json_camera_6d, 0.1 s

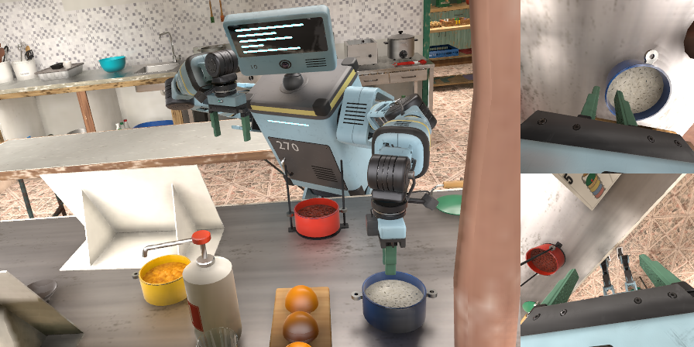R -84 -115 1382, 11 92 38, -76 -16 63, 110. L 271 190 986, 10 92 38, -11 39 -91, 28. Base. Camera 659, -11 -92 -38
{"right": {"position": [-0.084, -0.115, 1.382], "rotation": [-0.636, 0.359, -0.682, -0.763, -0.163, 0.626], "gripper": 0.110}, "left": {"position": [0.271, 0.190, 0.986], "rotation": [0.989, -0.054, -0.140, -0.108, 0.394, -0.913], "gripper": 0.028}, "base": [0.000, 0.000, 0.000]}

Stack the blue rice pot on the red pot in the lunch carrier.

{"right": {"position": [-0.084, -0.115, 1.382], "rotation": [-0.636, 0.360, -0.682, -0.763, -0.163, 0.626], "gripper": 0.110}, "left": {"position": [0.272, 0.204, 0.992], "rotation": [0.989, -0.056, -0.134, -0.102, 0.393, -0.914], "gripper": 0.028}, "base": [0.000, 0.000, 0.000]}
